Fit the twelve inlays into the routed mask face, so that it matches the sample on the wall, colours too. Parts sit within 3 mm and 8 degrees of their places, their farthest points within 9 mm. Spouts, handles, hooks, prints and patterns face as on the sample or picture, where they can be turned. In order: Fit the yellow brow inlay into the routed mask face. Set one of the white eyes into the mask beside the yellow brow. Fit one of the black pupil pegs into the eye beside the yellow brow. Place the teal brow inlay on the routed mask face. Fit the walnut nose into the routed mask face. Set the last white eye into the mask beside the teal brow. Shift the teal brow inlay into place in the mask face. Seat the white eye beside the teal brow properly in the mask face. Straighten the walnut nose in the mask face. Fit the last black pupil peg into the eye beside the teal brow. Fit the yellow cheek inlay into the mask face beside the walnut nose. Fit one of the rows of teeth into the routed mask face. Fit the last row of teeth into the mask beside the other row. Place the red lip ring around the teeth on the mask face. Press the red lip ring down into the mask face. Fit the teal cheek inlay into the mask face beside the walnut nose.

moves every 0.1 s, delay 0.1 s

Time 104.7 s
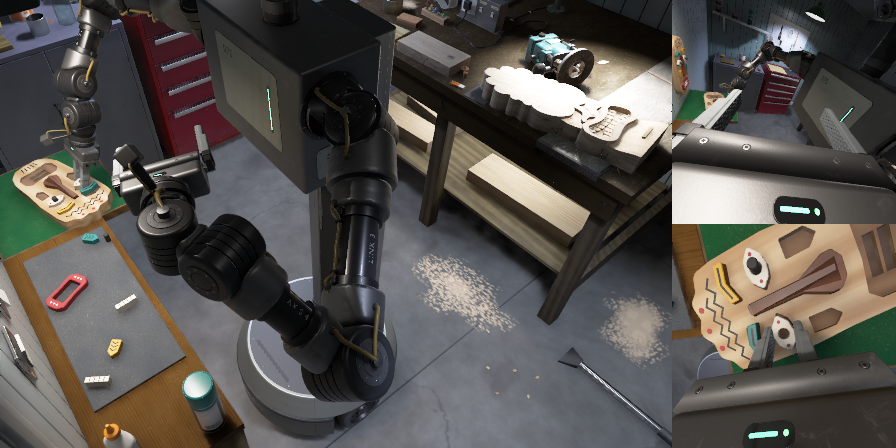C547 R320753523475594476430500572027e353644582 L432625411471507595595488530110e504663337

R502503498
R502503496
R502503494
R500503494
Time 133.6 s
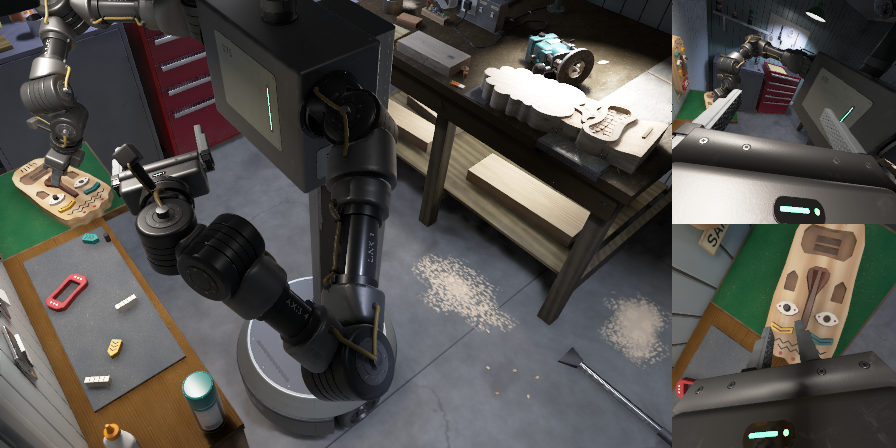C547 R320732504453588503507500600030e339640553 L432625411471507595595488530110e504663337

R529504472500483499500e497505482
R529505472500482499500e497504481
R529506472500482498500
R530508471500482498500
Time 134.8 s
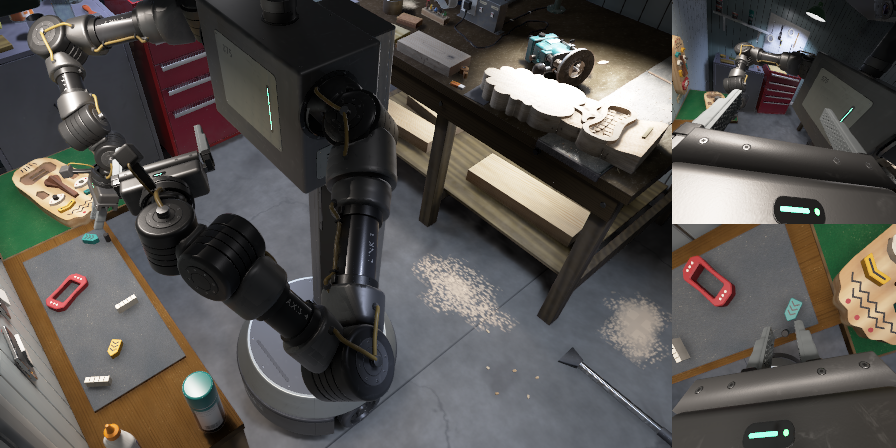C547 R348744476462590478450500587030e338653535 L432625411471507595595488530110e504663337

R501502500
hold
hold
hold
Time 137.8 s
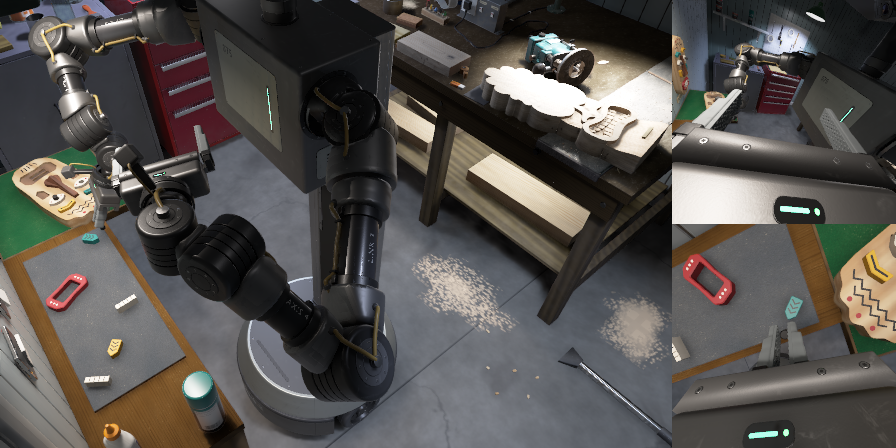C547 R348742478461590478452500588012e338652536 L432626411471507595595488530110e504663337

R474478541500513500500
R473487543501513500500
R473493541501512500500
R474496539500512500500
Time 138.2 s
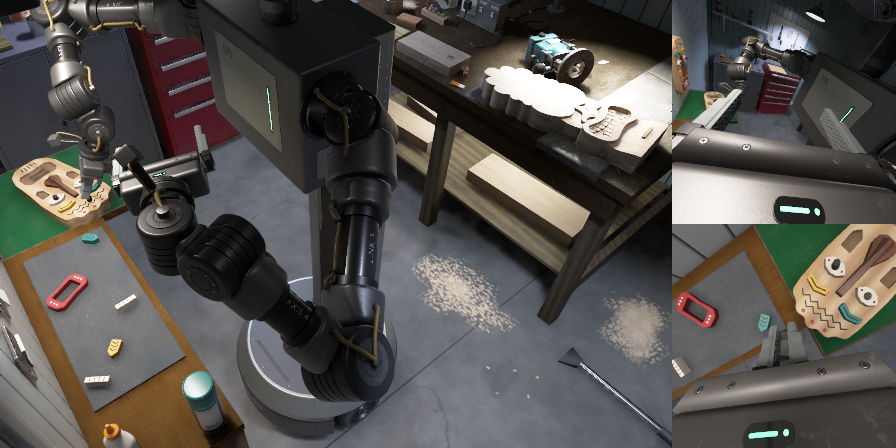C547 R339732493459590485466500594012e339642552 L432625411471507595595488530110e504663337

R474498540500512500500
R475501540500512500500
R475504540500512500500
R477510537500512501500e512498526
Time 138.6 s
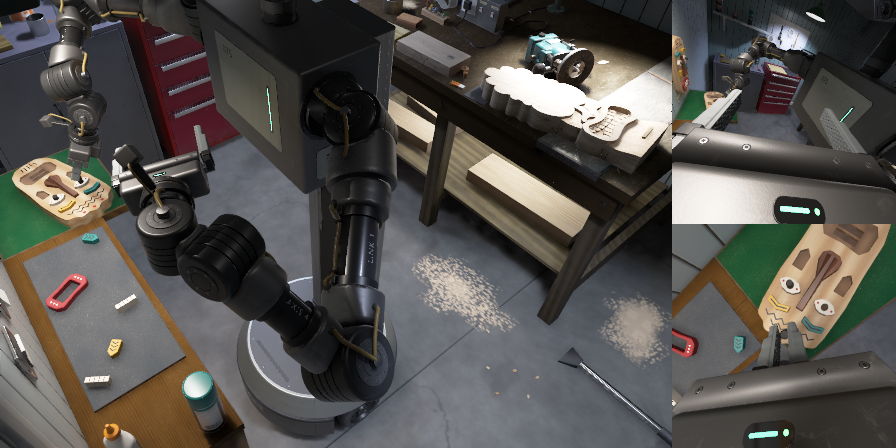C547 R328731509457590492482500598012e344640568 L432625411471507595595488530110e504663337

R478515534500511501500
R483520526500508500500
R489522519500505500500
R494521511500503500500
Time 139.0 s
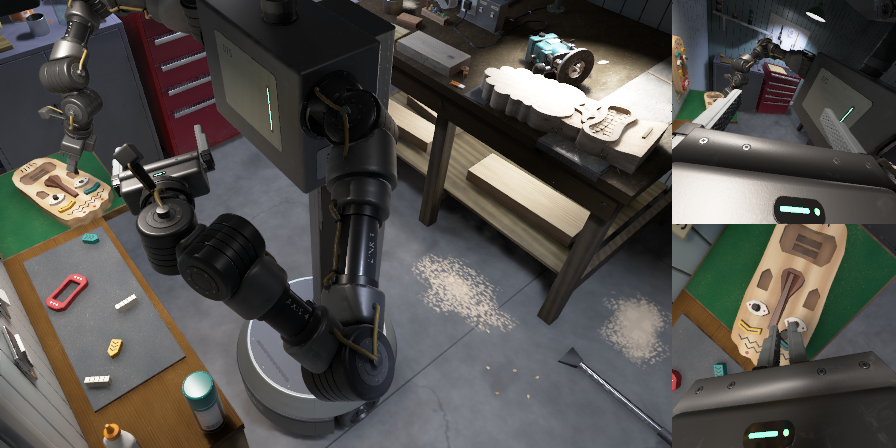C547 R319737522456590499497500600012e349641577 L432625411471507595595488530110e504663337

R497518506
R499513501
R500508500
hold
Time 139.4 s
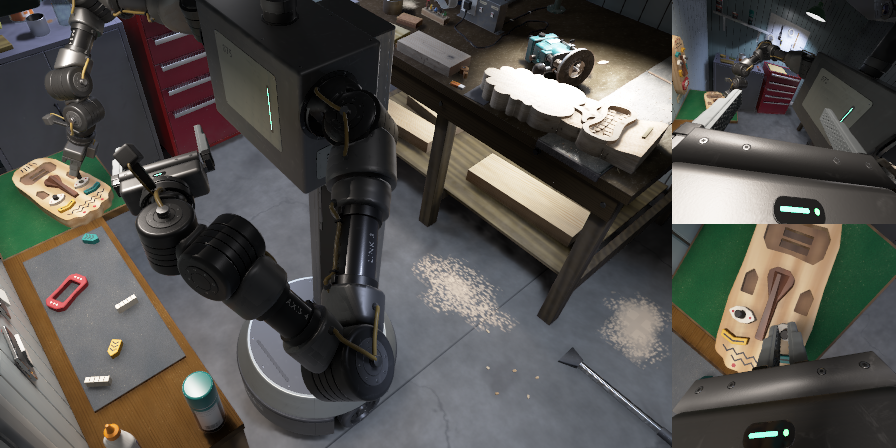C547 R318744525456590500500500600012e349644577 L432625411471507595595488530110e504663337

R500501500
hold
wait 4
R500501500
R501502500
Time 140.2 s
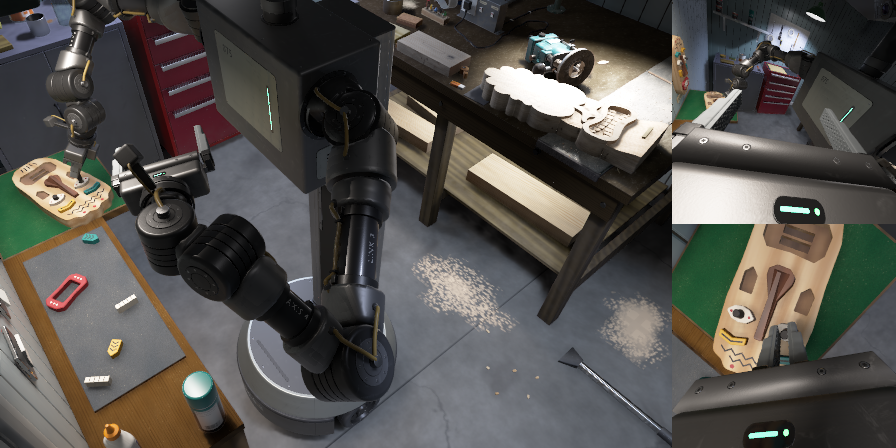C547 R318745525456590500500500600012e349644577 L432625411471507595595488530110e504663337

R501504500
R501505500
R500506500
R500506500
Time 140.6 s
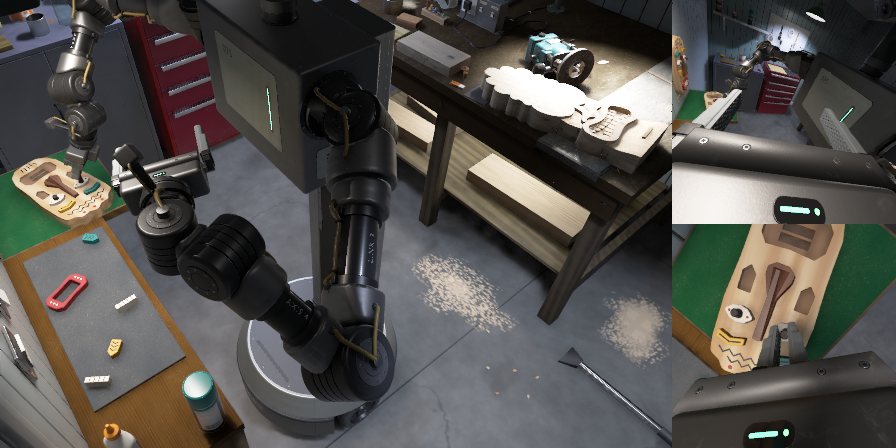C547 R318747525456590500500500600012e349645576 L432625411471507595595488530110e504663337

R500506500
R501507500
R500508500
R500509500
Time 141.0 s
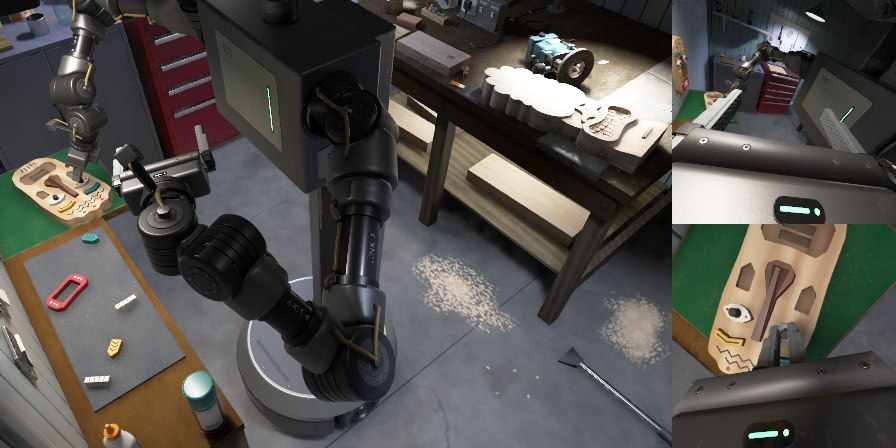C547 R318748525456590500500500600012e349646576 L433625411471507595595488530110e504663337

R500509500
R500509500
R500508500
R500507500
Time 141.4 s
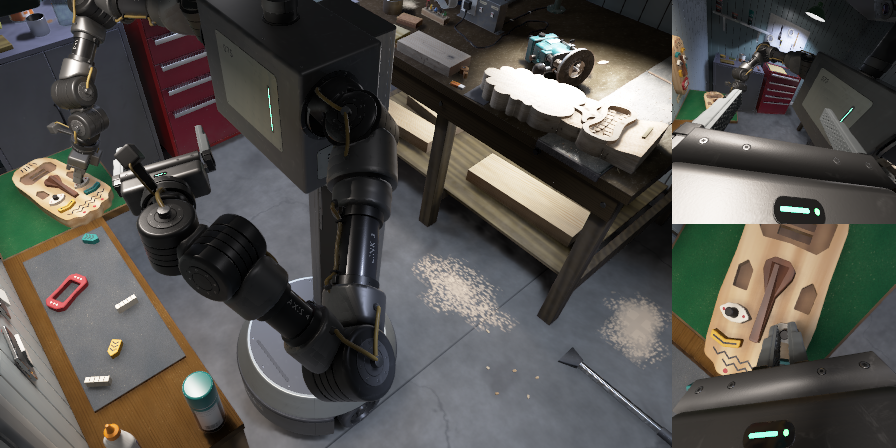C547 R318750525456590500500500600012e349647575 L433625411471507595595488530110e504663337

hold
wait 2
R500502500500500499510
R500500500
hold
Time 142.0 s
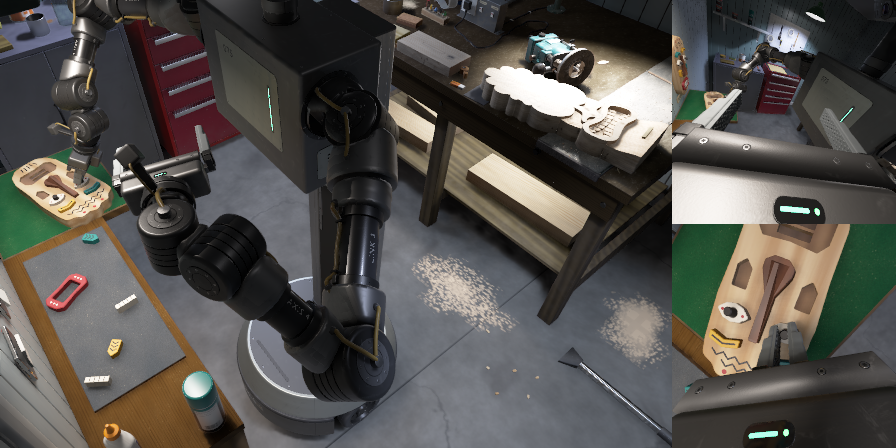C547 R318751525456590500500500600012e349647575 L433625411471507595595488530110e504663337

R500498500
R500493500
R500486500500501501500
R500478500500502502500
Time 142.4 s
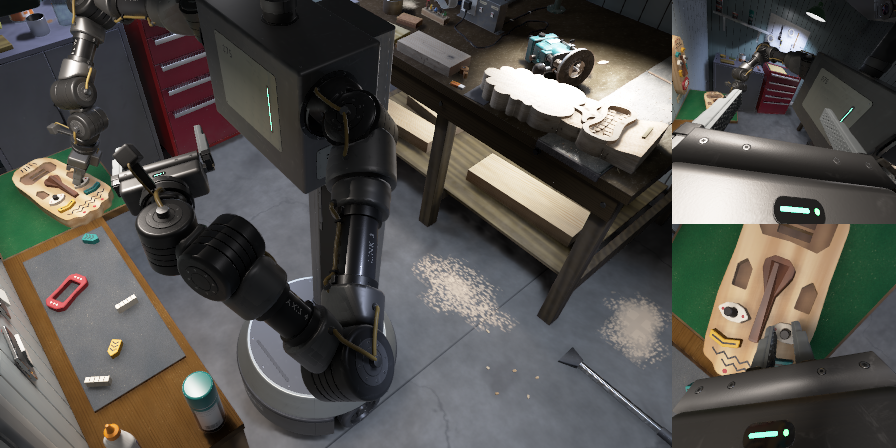C547 R318750525456590500500500600022e349647575 L432625411471507595595488530110e504663337

R499475500500502503500
R499485500500503504500
R499498500500504504478e496498493
R499506500500503503500
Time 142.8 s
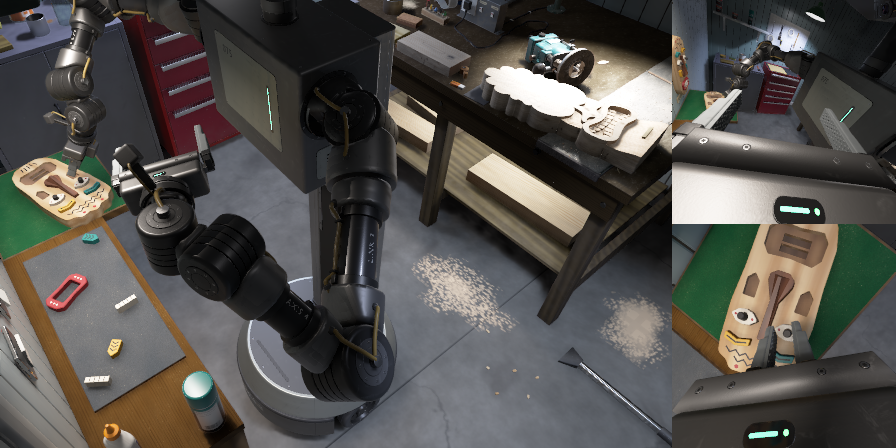C547 R318742525453588501503500600022e349644577 L432625411471507595595488530110e504663337

R498506500
R500506500
R501505500
R501503500500500501500
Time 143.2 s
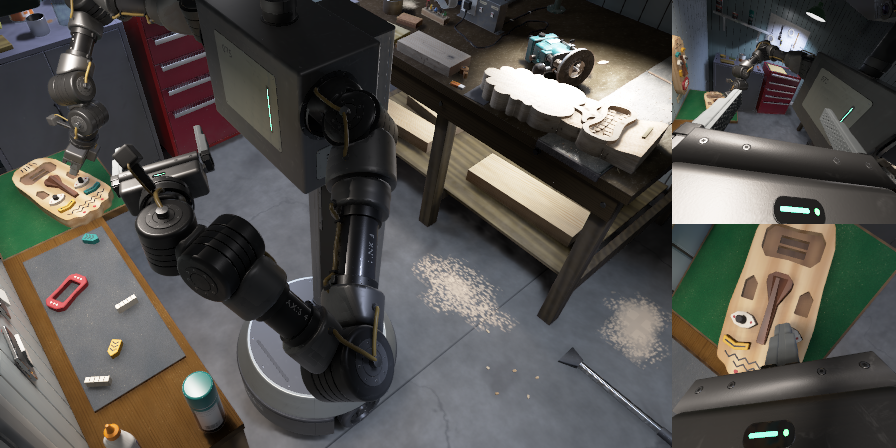C547 R317744525451587502505500600000e348644575 L432625411471507595595488530110e504663337

hold
hold
hold
R500500500
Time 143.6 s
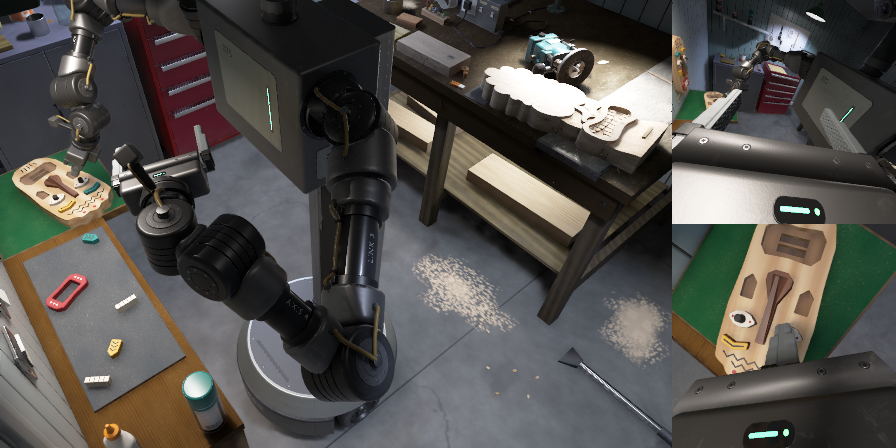C547 R317745525450586502505500600000e348645575 L432625411471507595595488530110e504663337

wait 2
R500501500
R500503500
R500505500
R500505500
R500505500
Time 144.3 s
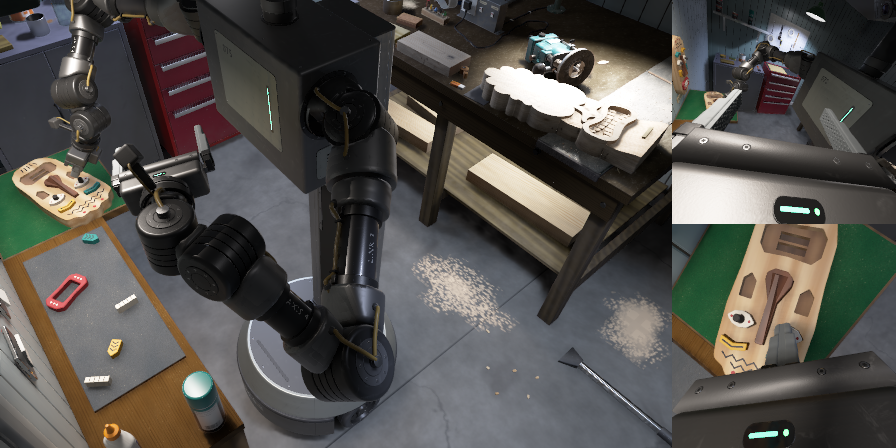C547 R317746525450586502505500600000e348645574 L432625411471507595595488530110e504663337

R500504500
R500503500
R500503500
R501504500
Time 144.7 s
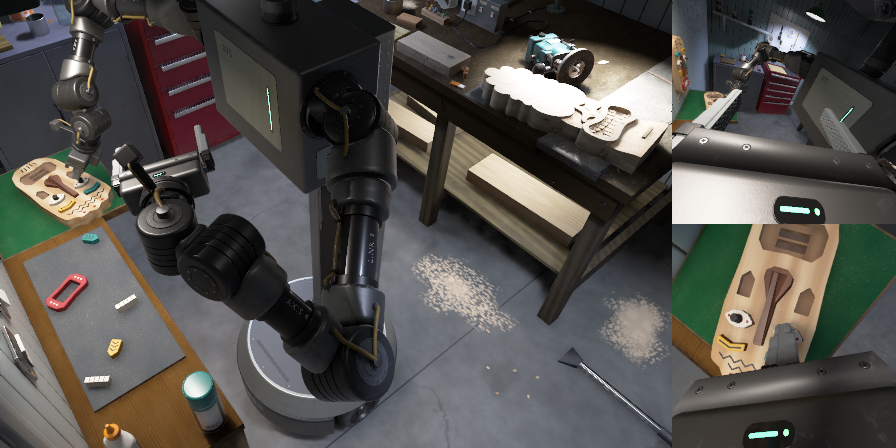C547 R317748525450586502505500600000e348646574 L432625411471507595595488530110e504663337

R501505500
R501506500
R500507501
R500508501
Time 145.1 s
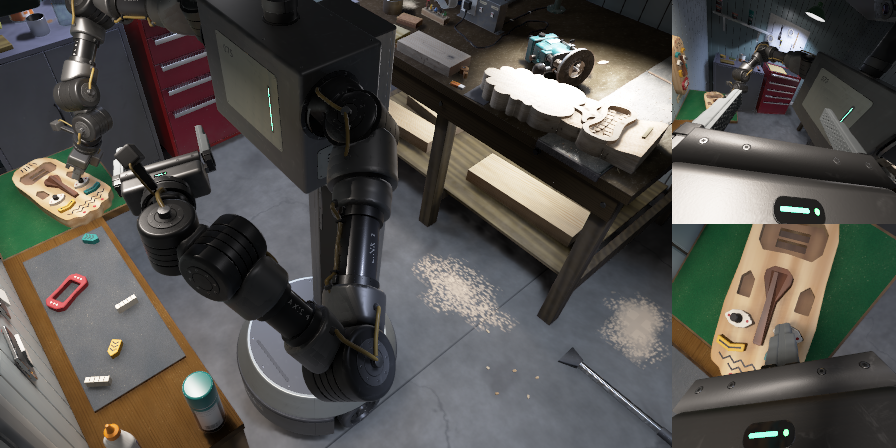C547 R317748525449586502506501600000e348647574 L433625411471507595595488530110e504663337

R501508501
hold
hold
R501503500
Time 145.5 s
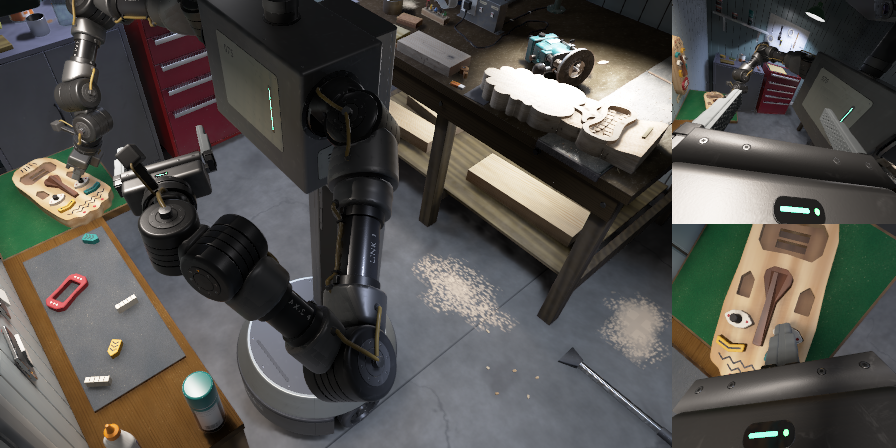C547 R317748525449586502506501600000e348647574 L433625411471507595595488530110e504663337

R501499500
R500498500
R500497500
R501491500
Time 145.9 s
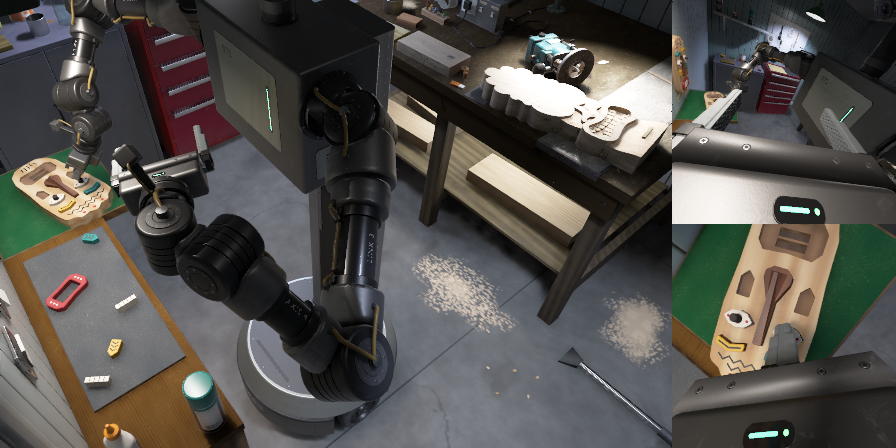C547 R317748525450586502505500600000e348647574 L432626411471507595595488530110e504663337

R502483498
R504474491500497500500
R508470481500494500500
R514474466501488500500
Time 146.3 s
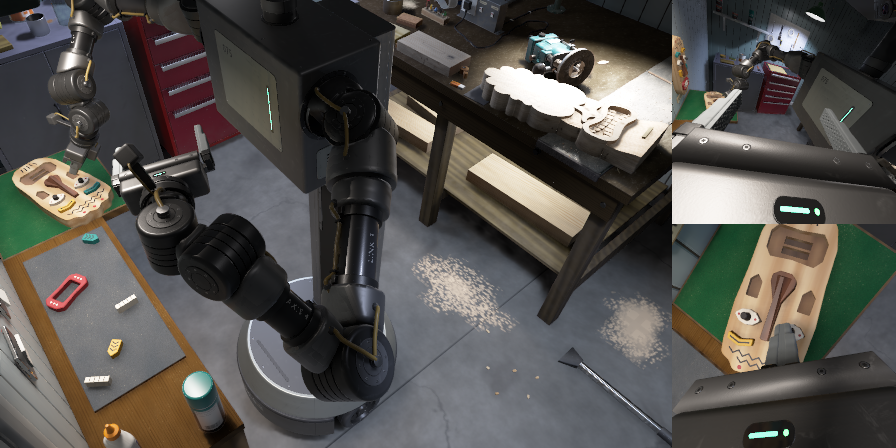C547 R318740523450586501503501600000e348644575 L432625411471507595595488530110e504663337

R520481452501484500540
R524488445501481500500e483501463
R525493443500481500500e483501459
R526497443500480499500e486503457
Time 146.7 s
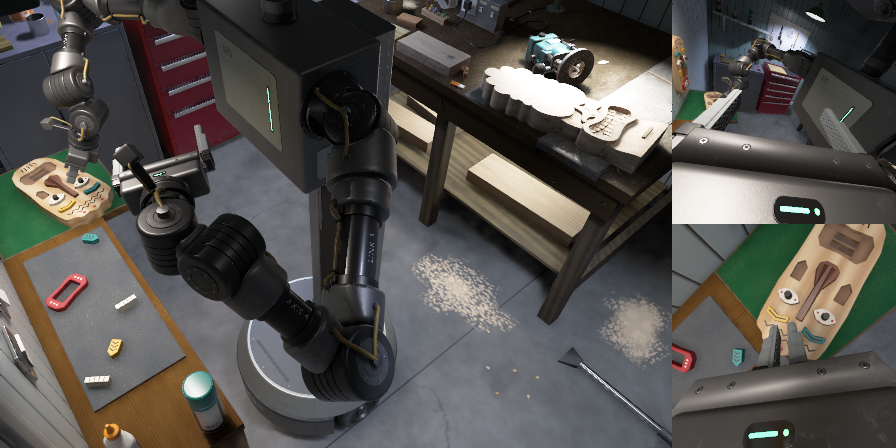C547 R326733504451586490481500598019e344643566 L432625411471507595595488530110e504663337

R526498443500480499500e488505456
R525499444500481500500e490506455
R526500443500481500500e491507455
R526501443500481500500e494508456
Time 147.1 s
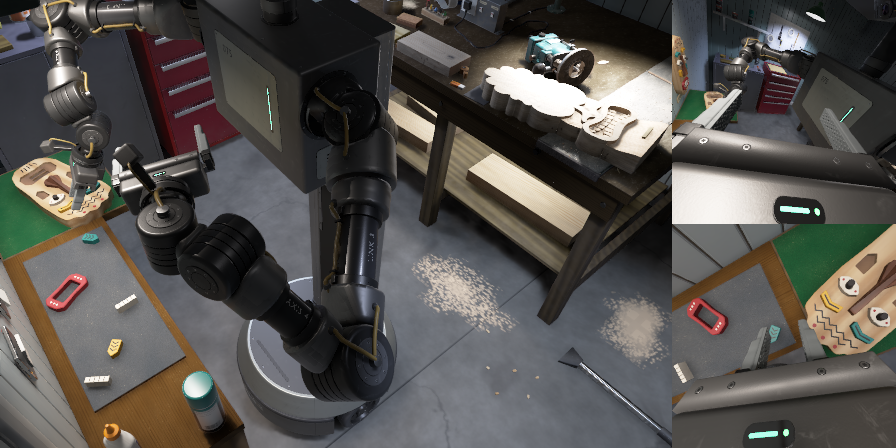C547 R337733481455587478455500589040e338644548 L432625411471507595595488530110e504663337

R526502444500480500500e497507458
R527502444499480500500e500506459
R527503444499480500500
R527503444500481500500
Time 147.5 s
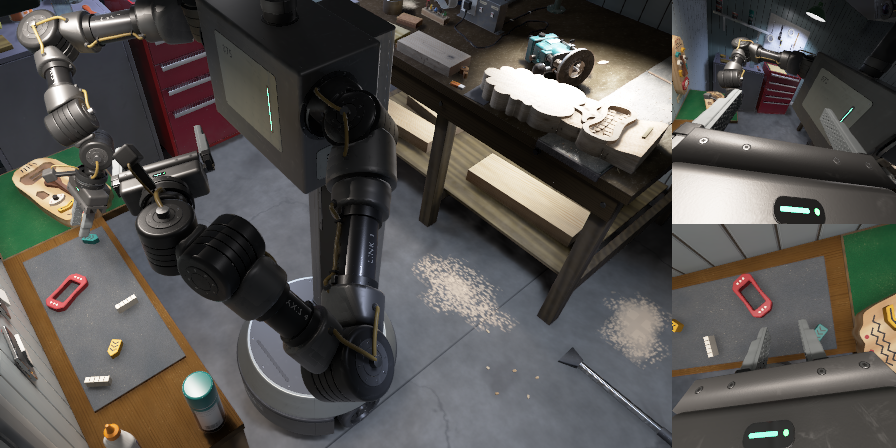C547 R347733459463587466433500574040e337647530 L432625411471507595595488530110e504663337

R526503446500481500500
R526503447500481499500
R524504452499483499500e507505468
R522504454499484500500
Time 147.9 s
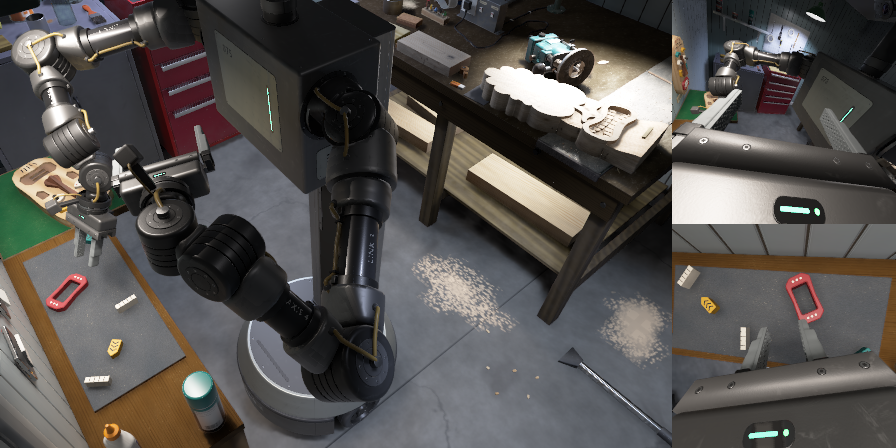C547 R358735437473587458416500554040e339651514 L432626411471507595595488530110e504663337

R522504455499484500500
R522505455500484500500
R523506454500483500500
R523508454500483500500
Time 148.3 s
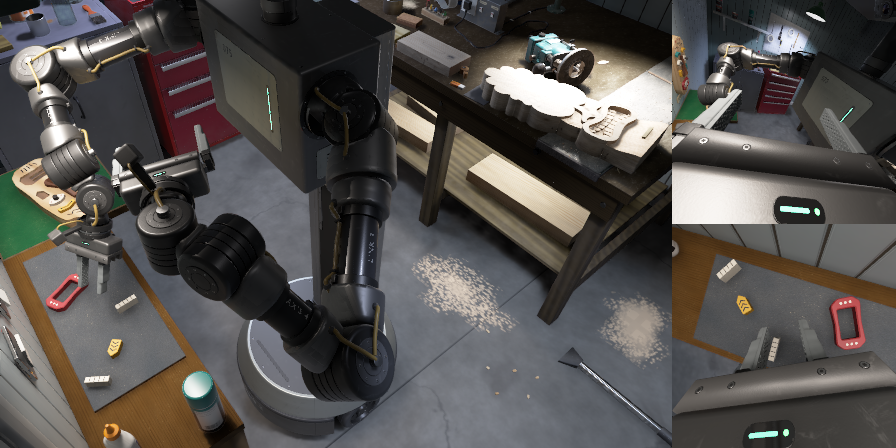C547 R366737418483587453406500534040e343652500 L432625411471507595595488530110e504663337

R523509454499484500500
R521512459499485500500
R517514467500488500500
R512515477500491500500
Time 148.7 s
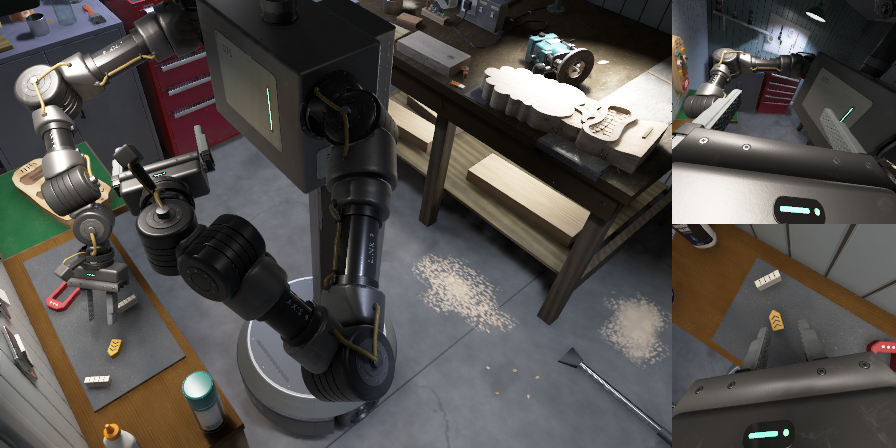C547 R375741401494587450401500512040e350656487 L432625411471507595595488530110e504663337

R508514485500495500500
R504511492499497500500
R502506496
R500504499
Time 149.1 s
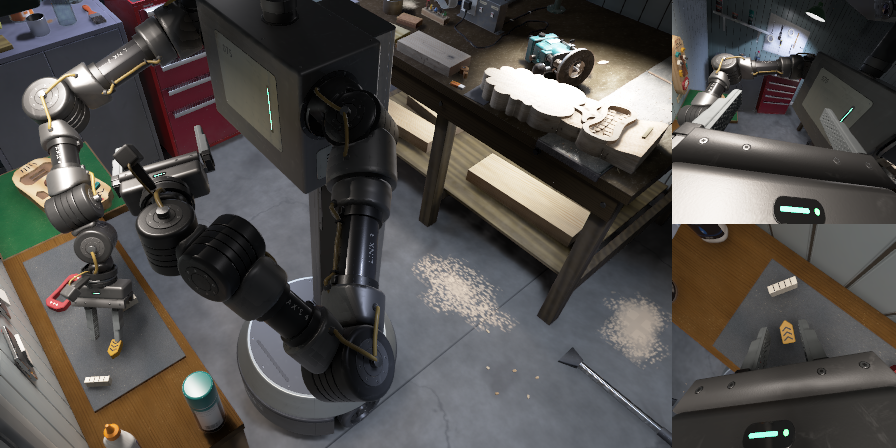C547 R378746395497587450400500505040e354659481 L432625411471507595595488530110e504663337

R500502500500500500500
hold
hold
hold
R500504501
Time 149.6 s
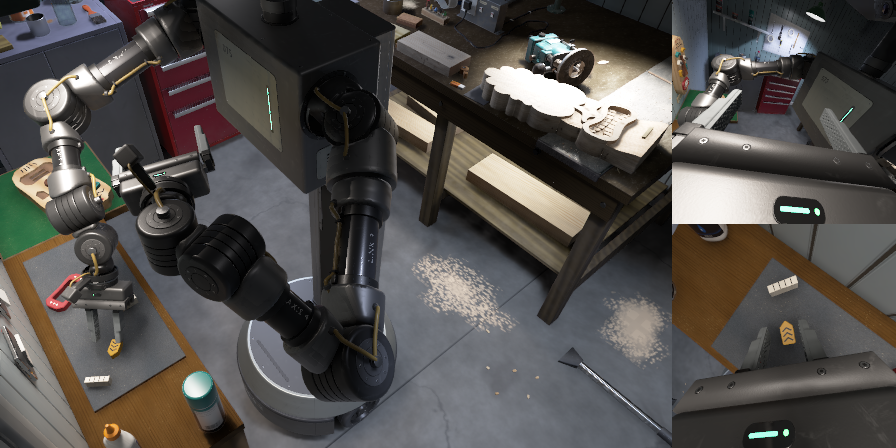C547 R378747395497587450400500505040e355660481 L432625411471507595595488530110e504663337

R500509501
R501515501
R501517501e504508499
R501516501
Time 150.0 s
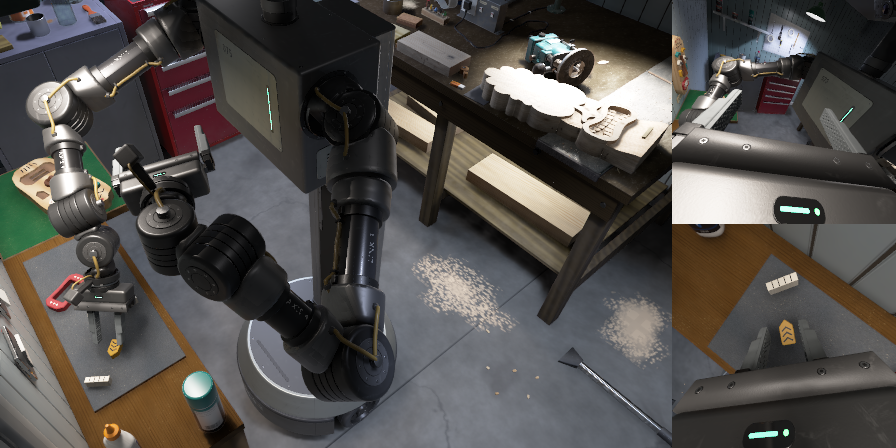C547 R378750395498587450400500505040e355662481 L432625411471507595595488530110e504663337

R500513501
R499510501
R499507501
R500503500
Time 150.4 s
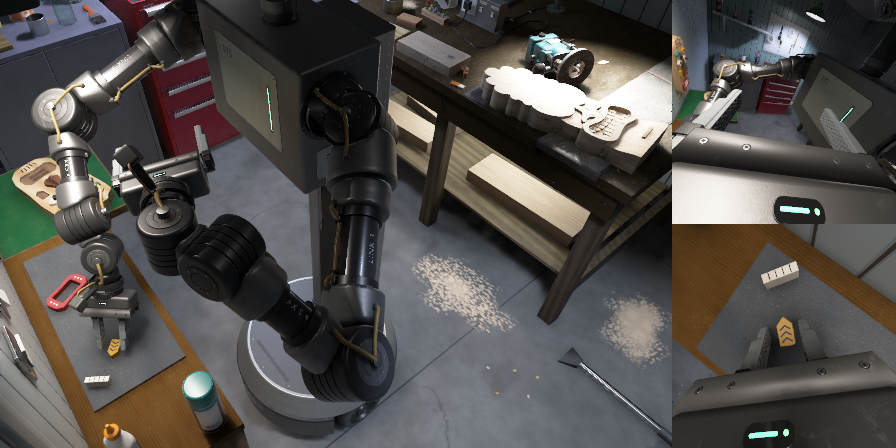C547 R378756395497587450400500505040e357665480 L432625411471507595595488530110e504663337

hold
hold
R500500500500500500460
hold
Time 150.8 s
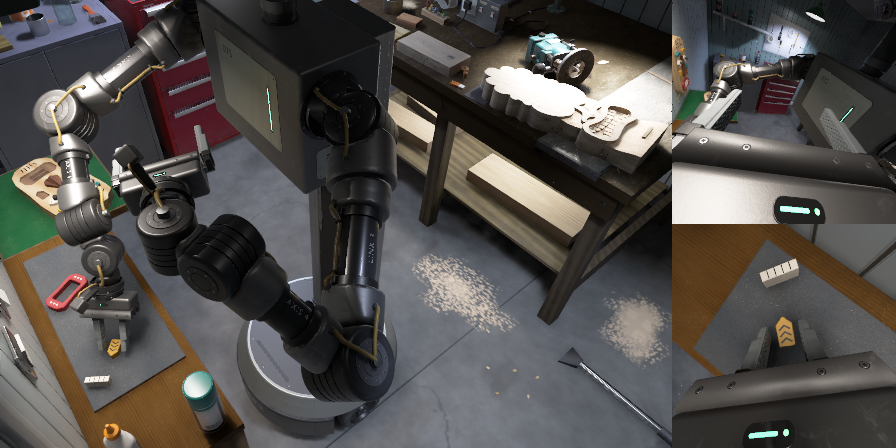C547 R378757395497587450400500505040e357666480 L432625411471507595595488530110e504663337

hold
hold
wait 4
R500492500
R500482501500501500500
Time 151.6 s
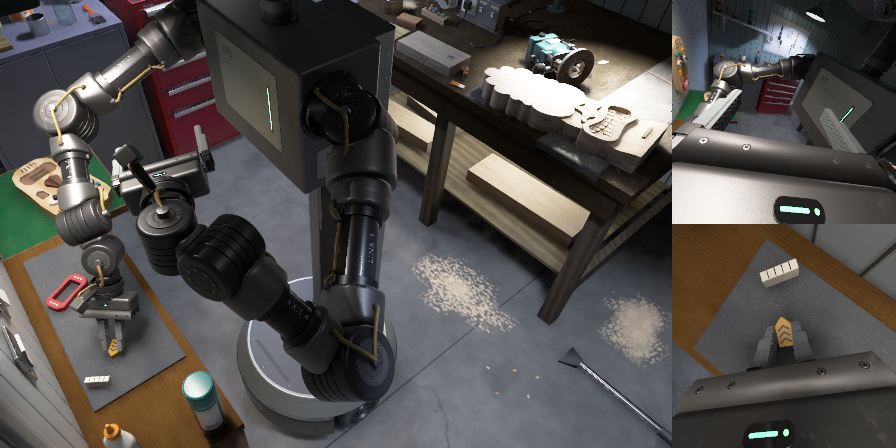C547 R378757395498587450400500505022e357666480 L432625411471507595595488530110e504663337

R497470506500503500500
R493464513500506500500
R485465526500511500500
R479472538500516500500
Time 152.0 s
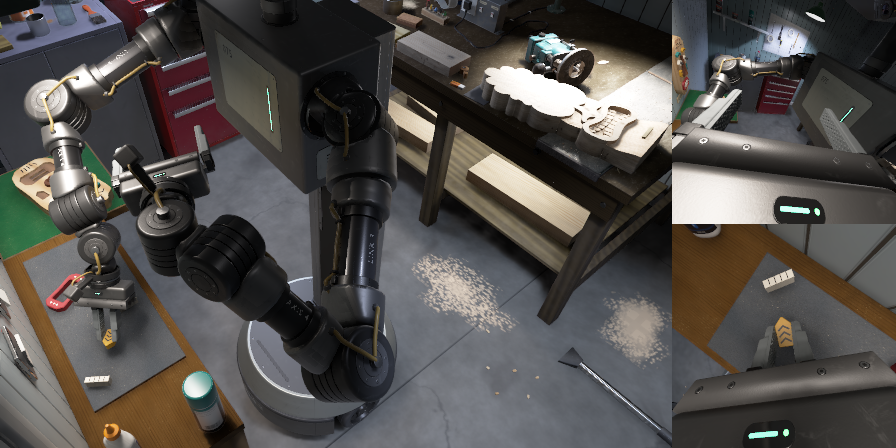C547 R377747397495586450400500509022e353660483 L432626411471507595595488530110e504663337

R474480546500520500500
R474487548501521500500e483489531
R474492548501521500500e486491529
R474494547501521500500e488493528
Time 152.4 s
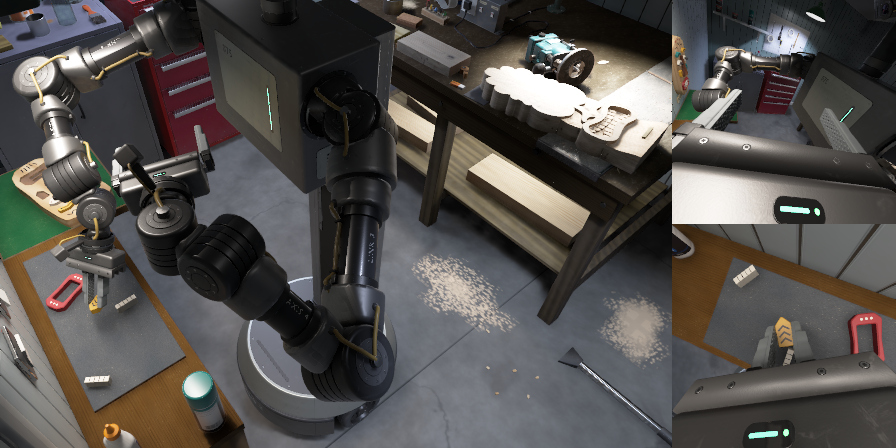C547 R368738414483586452406500533022e345654495 L432625411471507595595488530110e504663337

R474496547500522500500e490496528
R474496548500522500500e491495528
R474498549500521500500e492495528
R474498549501521500500
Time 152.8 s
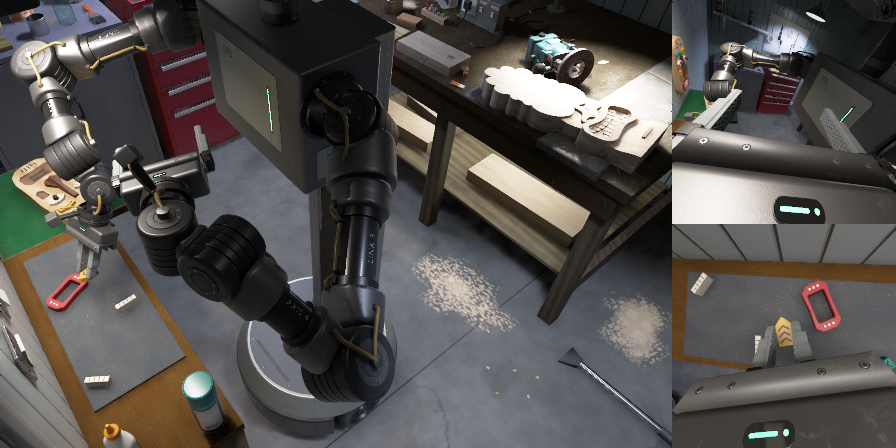C547 R358735433470586459420500559022e341652507 L432625411471507595595488530110e504663337

R475499549501521500500
R475499548501521500500
R475500549500521500500
R475499549500521500500
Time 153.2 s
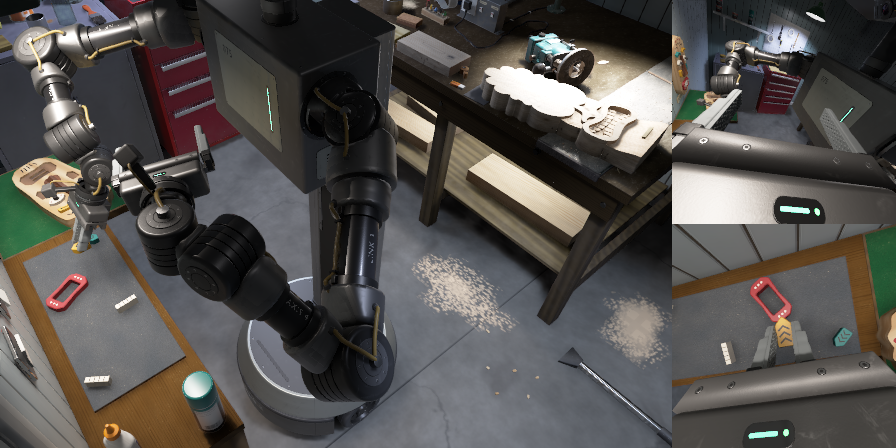C547 R348735453460587470440500580022e338650518 L432625411471507595595488530110e504663337

R475500550501521500500e497490524
R475500549501521500500e497483520
R476500549501521500500e497483522
R476500549500521500500e500489527
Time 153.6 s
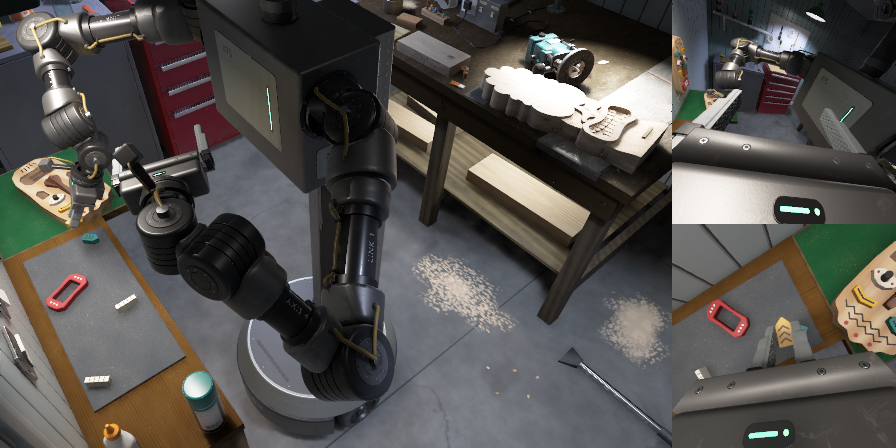C547 R337735473453587482465500594022e337646529 L432625411471507595595488530110e504663337

R476501549500521500500
R476501549500521500500
R478502546501519500500
R480502544501518500500
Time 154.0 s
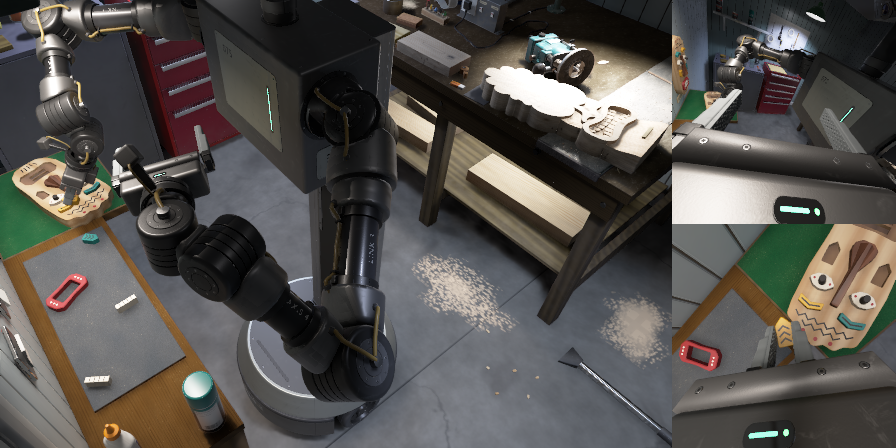C547 R328735492450587496494501600022e337643541 L432625411471507595595488530110e504663337

R481503541500517500500
R481503541500518501500
R481504542500518501500e505496522
R481506542501518500500
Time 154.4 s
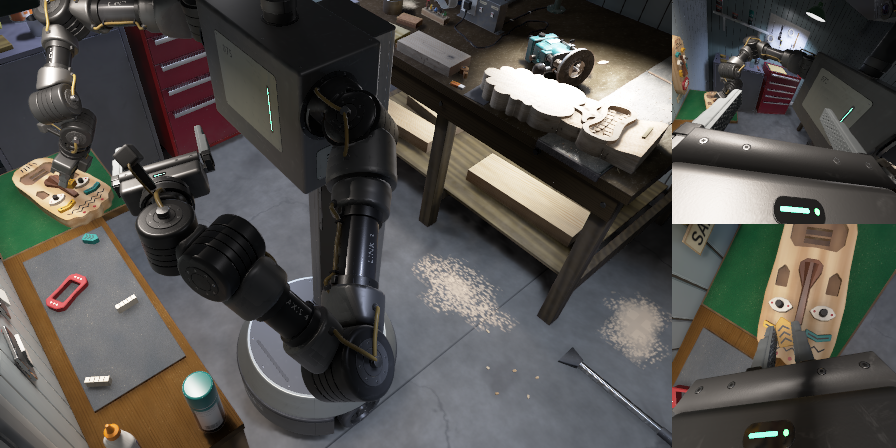C547 R320736509451587509519500598022e339643553 L432625411471507595595488530110e504663337

R480508542500518500500
R481512542500518500500
R484516537500515500500
R488520528500512500500
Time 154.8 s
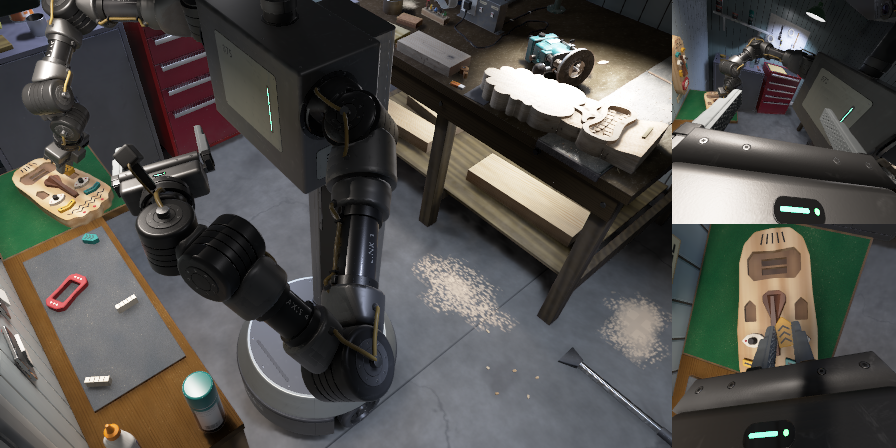C547 R312739526455587521543500590022e342643561 L432626411471507595595488530110e504663337

R492520518500508500500
R495518511500505500500
R498513504
R499508501
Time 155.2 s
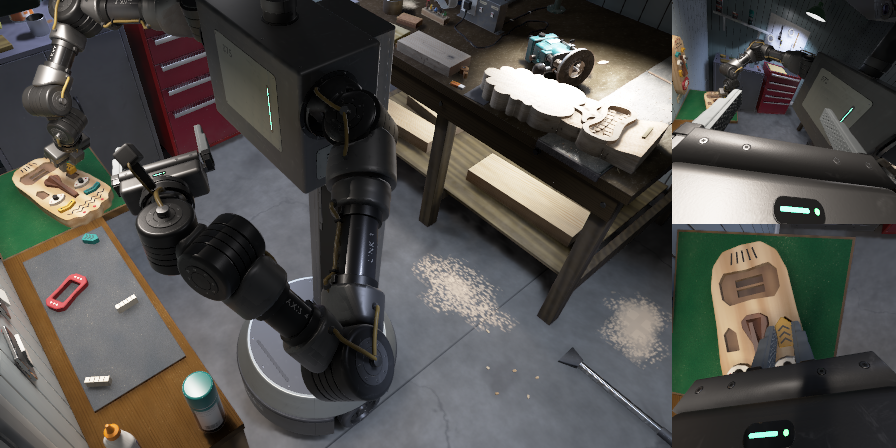C547 R308747535458587527554500584022e343646563 L432625411470507595595488530110e504663337

R500504500
hold
hold
R500500500
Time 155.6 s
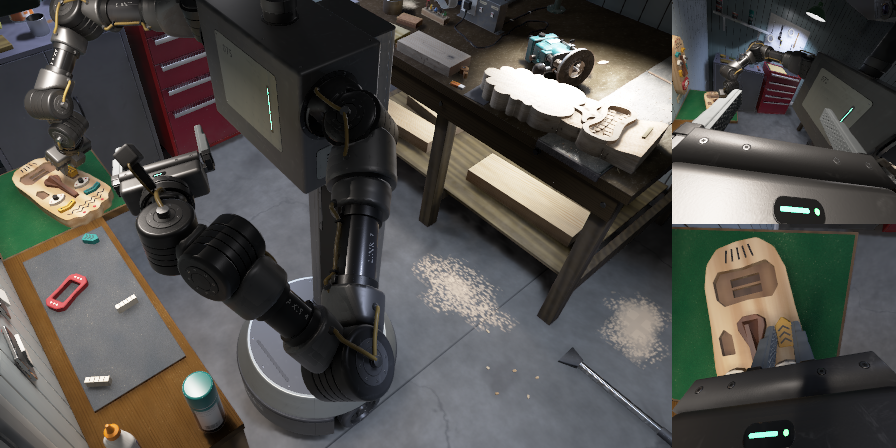C547 R308750535458587527554500584022e343647562 L432625411471507595595488530110e504663337

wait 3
R500501500
R500502500
R500504500
R499504500
R500504500
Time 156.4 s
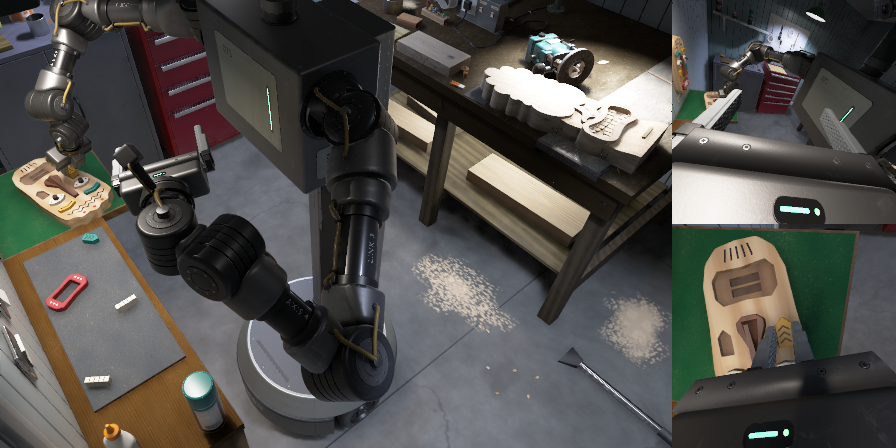C547 R308750535458587527554500584022e343648562 L432625411471507595595488530110e504663337

R501502499
R502502499
R500502500
R499503501
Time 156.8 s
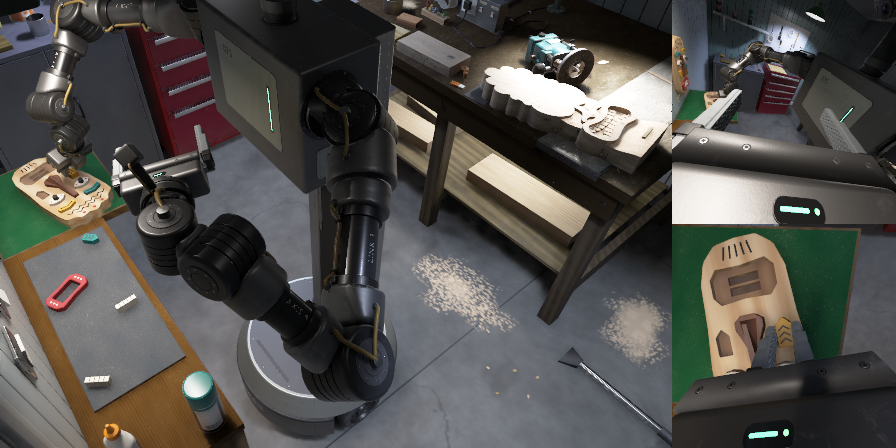C547 R308751535458587527554500584022e343649561 L432625411471507595595488530110e504663337

R500504500
R501505500
R500507500
R500506500
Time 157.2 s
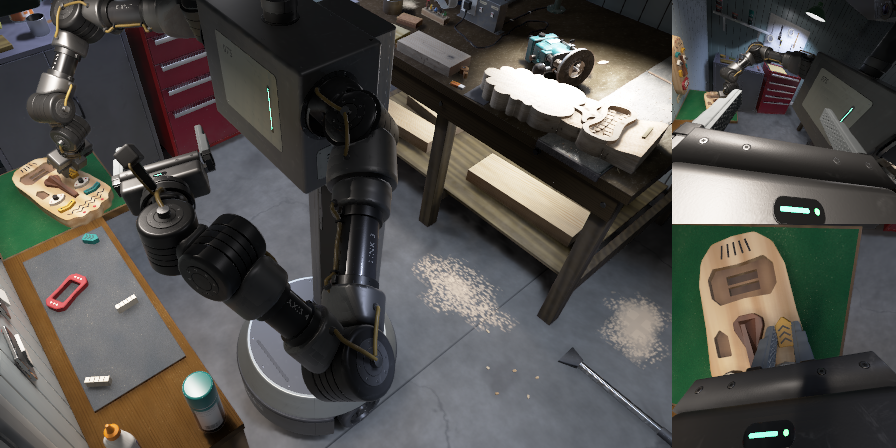C547 R308752535458587527554500584022e343649561 L432625411471507595595488530110e504663337

hold
hold
hold
R500502499500500499510
R500500499
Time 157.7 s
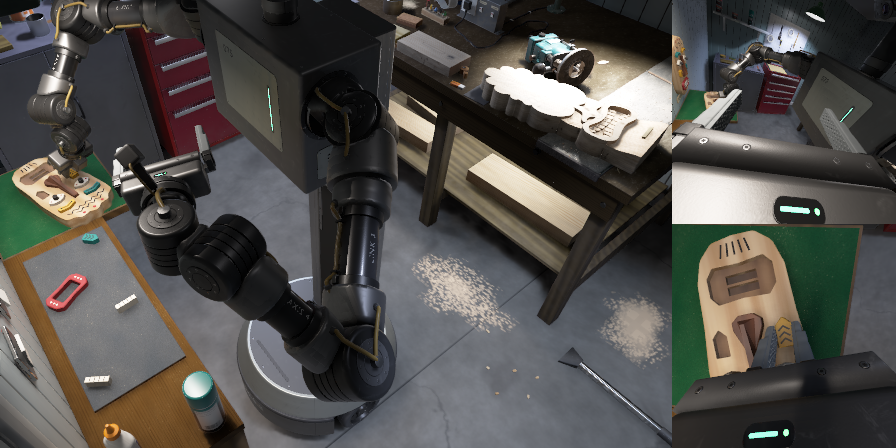C547 R308753535458586527554500584022e343650561 L433625411471507595595488530110e504663337

hold
R500498500
R501491500
R502483499
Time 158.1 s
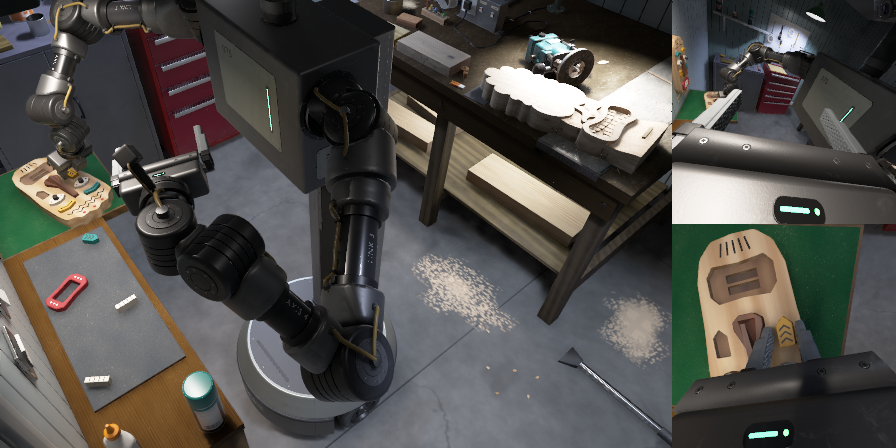C547 R308753535458587527554500584032e343649561 L432625411471507595595488530110e504663337

R505474493500498500500
R509470484500494500500
R518472469500489500500
R525479457500486500497
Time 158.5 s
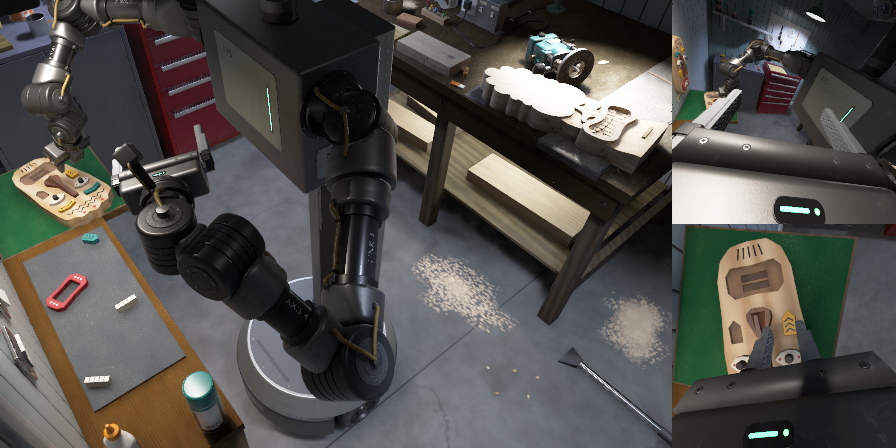C547 R311742531457587525550500587032e343645563 L432625411471507595595488530110e504663337

R529487449500483500500e488492463
R531492447500482500500e486488453
R531495448500482500500e489490447
R532496448500483499500e491494447
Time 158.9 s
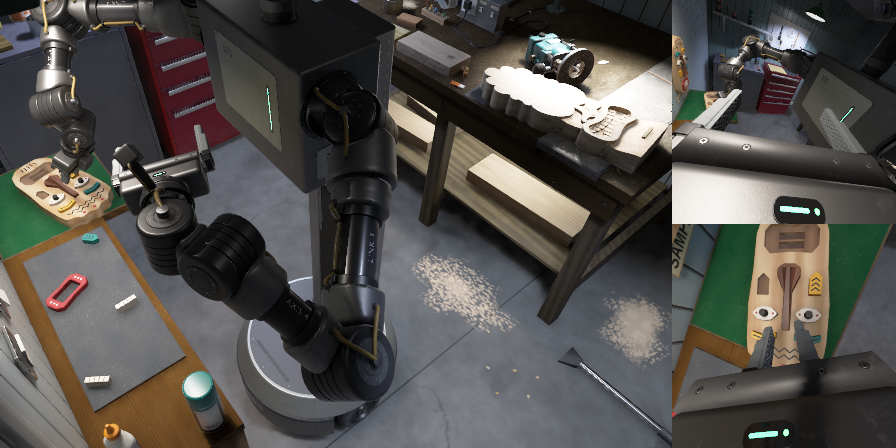C547 R322737511452587514528500596029e339642550 L432625411471507595595488530110e504663337

R531497448500483499500e494492442
R532498447500482500500e498496439
R532499447500482500500e502495438
R533500447500482499500e507493438
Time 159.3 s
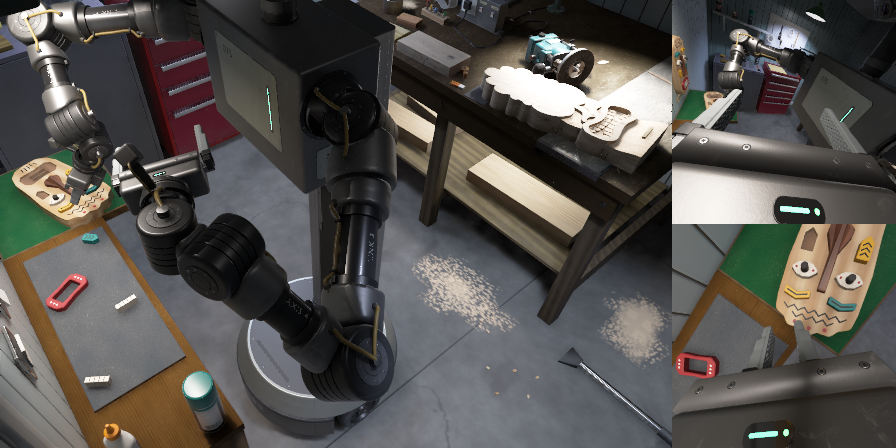C547 R335736490450587502504500600029e336639527 L432625411471507595595488530110e504663337

R532500448500482499500
R533500449500482500500
R531500451500483500500
R529501453500484500500
